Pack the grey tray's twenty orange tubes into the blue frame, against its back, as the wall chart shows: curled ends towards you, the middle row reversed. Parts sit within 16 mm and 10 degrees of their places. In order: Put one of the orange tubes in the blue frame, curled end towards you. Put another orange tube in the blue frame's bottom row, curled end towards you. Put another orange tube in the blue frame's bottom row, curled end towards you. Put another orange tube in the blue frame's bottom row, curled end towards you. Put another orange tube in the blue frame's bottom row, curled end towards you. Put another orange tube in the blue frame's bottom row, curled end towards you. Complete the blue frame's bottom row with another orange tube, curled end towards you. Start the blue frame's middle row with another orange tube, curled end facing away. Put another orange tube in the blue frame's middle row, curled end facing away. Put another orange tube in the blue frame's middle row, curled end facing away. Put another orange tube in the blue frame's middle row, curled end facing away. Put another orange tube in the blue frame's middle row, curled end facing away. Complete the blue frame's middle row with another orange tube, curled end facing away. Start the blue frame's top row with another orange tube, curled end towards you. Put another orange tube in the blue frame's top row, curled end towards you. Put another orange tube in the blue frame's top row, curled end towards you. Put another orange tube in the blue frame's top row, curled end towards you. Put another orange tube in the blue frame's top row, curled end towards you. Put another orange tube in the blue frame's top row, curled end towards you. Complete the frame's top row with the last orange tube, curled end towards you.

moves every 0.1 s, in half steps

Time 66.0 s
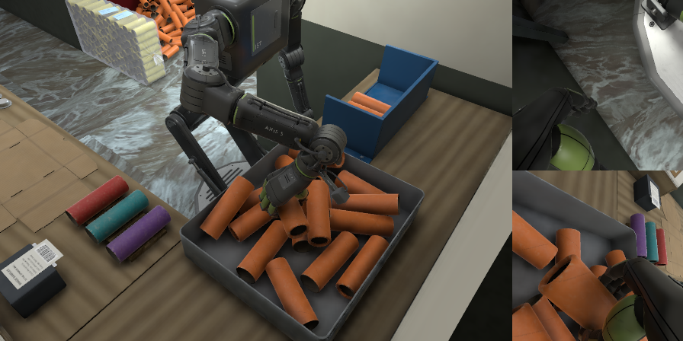C546 R522686404507595530409518463047t515514624i521575625m504576625r487578622l473573609e474623433 L547835625454572551435433535096t515512623i521394624m504394625r487393622l472396602e536711619

R570448590495430509500t499510499
R572450593495428509500l500500501e545450519
R573456595494426507500e549444524
R572464597492426506500t499509499i500496499r500499500e551458525
R572472599493426504500t499507499m500497499l500501499e553468525
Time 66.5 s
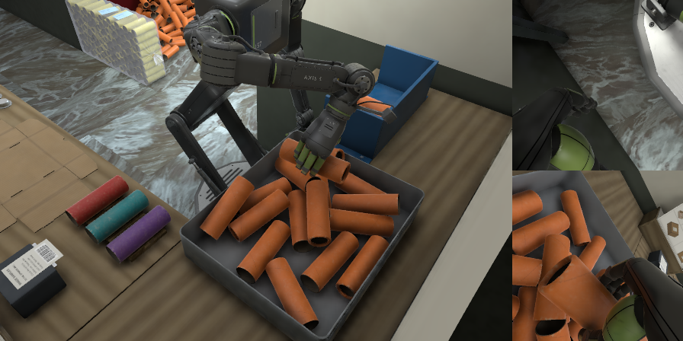C546 R540675429482596519453508412048t515513624i521575626m504577626r487578622l473573610e486610438 L547835625454572551435433535096t515512623i521394624m504394625r487393622l472396602e536711619

R574478600491424504500i500497499l500502499e554468530
R572486599489424501500l500501499
R570492599490424499500t500512499i499495499l500499500
R570496599490424499500t500514499i499494499m500496499
R569498601490424497500t501515498e550484535
